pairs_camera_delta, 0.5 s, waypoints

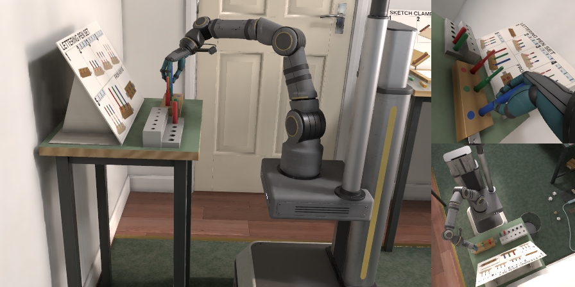R -148 -212 1577, -22 95 21, -72 -1 -70, 7, tips 11 29 104, 18 50 105, 3 49 105. Base. Camera 472, 4 -93 -37

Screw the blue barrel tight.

position x=+3 y=+5 z=+1 rotation rx=-2.8 ry=+65.4 rz=+26.0 grip=-7 thumb thumb_x=+3 thumb_y=+13 thumb_z=-4 index index_x=-1 index_y=-8 index_z=-2 middle middle_x=+0 middle_y=-3 middle_z=-1 | base forward=+0 left=+0 turn_left=+0.0
